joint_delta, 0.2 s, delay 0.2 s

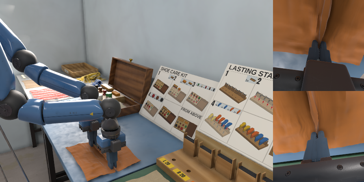R joints 25 5 86 0 -91 65, 432 -383 14, 0 0 -100, 100 0 0, 2. L joints -49 36 38 0 -75 -41, 432 -195 14, 0 0 -100, -100 0 0, 5. Torso joints 722. Base. Camera 105 -1068 548, 51 80 -31, 84 -54 0

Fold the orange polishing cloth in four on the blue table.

R500500501500497499502 L500498505500497500497 B500500500
